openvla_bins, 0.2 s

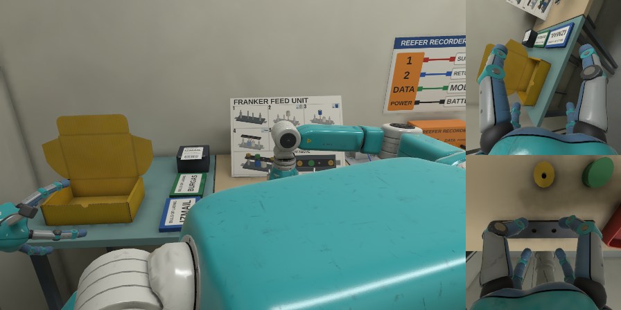R 143 146 887, 3 92 39, 72 25 -64, 65, tips 0 -39 123, 39 0 123, 0 39 123, -39 0 123. L -355 126 617, 39 -1 92, 87 33 -36, 126, tips 0 73 123, 73 0 123, 0 -73 123, -73 0 123. Base. Camera 532, -3 -92 -40

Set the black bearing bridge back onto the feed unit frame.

129 141 133 128 128 128 134 128 128 128 128 128 128 128 128 128 128 128 128 128 128 128 128 128 128 255 128 128 128 128 128 128 128 128 128 128 128 128 128 128 128
